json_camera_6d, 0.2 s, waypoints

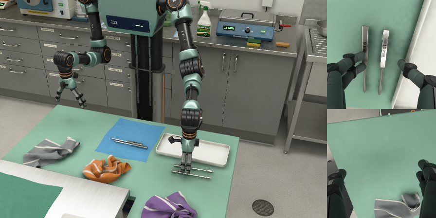R -466 -34 1734, -1 84 55, 94 20 -28, 126, tips 0 -75 146, 12 74 147, -12 74 147. L 101 230 1473, -1 83 55, 20 -54 82, 58, tips 0 38 145, 12 -37 147, -12 -37 146. Base. Camera 1884, 1 -84 -55
{"right": {"position": [-0.466, -0.034, 1.734], "rotation": [0.345, -0.513, 0.786, 0.939, 0.198, -0.283], "gripper": 0.126, "thumb": [0.000, -0.075, 0.146], "index": [0.012, 0.074, 0.147], "middle": [-0.012, 0.074, 0.147]}, "left": {"position": [0.101, 0.230, 1.473], "rotation": [-0.980, -0.117, 0.158, 0.196, -0.539, 0.819], "gripper": 0.058, "thumb": [0.000, 0.038, 0.145], "index": [0.012, -0.037, 0.147], "middle": [-0.012, -0.037, 0.146]}, "base": [0.000, 0.000, 0.000]}

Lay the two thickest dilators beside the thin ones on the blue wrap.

{"right": {"position": [-0.466, -0.034, 1.734], "rotation": [0.345, -0.513, 0.786, 0.938, 0.198, -0.283], "gripper": 0.126, "thumb": [0.000, -0.075, 0.146], "index": [0.012, 0.074, 0.147], "middle": [-0.012, 0.074, 0.147]}, "left": {"position": [0.101, 0.232, 1.469], "rotation": [-0.980, -0.117, 0.158, 0.197, -0.538, 0.819], "gripper": 0.062, "thumb": [0.000, 0.040, 0.145], "index": [0.012, -0.039, 0.147], "middle": [-0.012, -0.039, 0.146]}, "base": [0.000, 0.000, 0.000]}
